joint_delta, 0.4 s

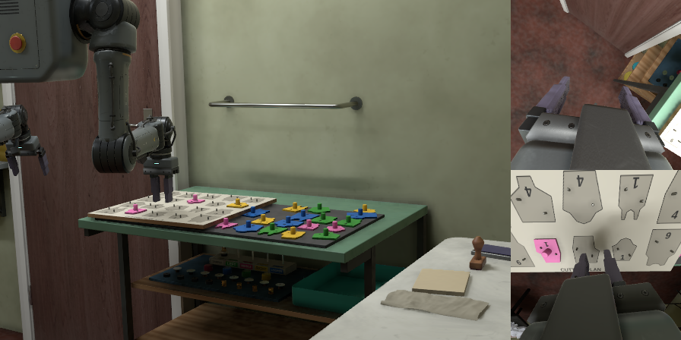R joints -13 2 -9 112 0 -98 11, 350 -196 76, 0 0 -100, -4 -100 0, 30. L joints -11 -4 11 116 9 -80 -9, 438 331 130, 41 9 -91, 21 -98 0, 94. Torso joints 535. Base. Camera -1615 -1204 503, 93 34 -16, 34 -94 -3

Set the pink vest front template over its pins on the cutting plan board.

R468441724528494506326500 L500501499500501500501500 B500500500
